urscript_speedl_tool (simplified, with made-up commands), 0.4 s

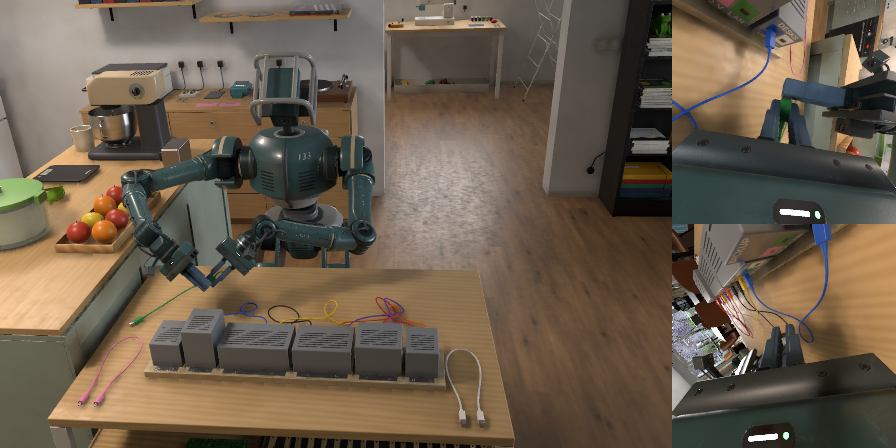R -395 888 1463, 69 70 -18, -67 72 21, 7. L -382 890 1491, -72 60 -35, -68 -71 19, 13. Base. Camera 1020, -2 44 90, 100 4 0

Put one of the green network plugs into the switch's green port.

right: speedl(in_tool([0.000, -0.001, 0.000, 0.00, 0.00, 0.00]), a=5)
right: rq_move(198)
left: speedl(in_tool([0.000, 0.000, 0.000, 0.00, 0.00, 0.00]), a=5)
left: rq_move(254)
set_base([0.000, 0.000, 0.000])
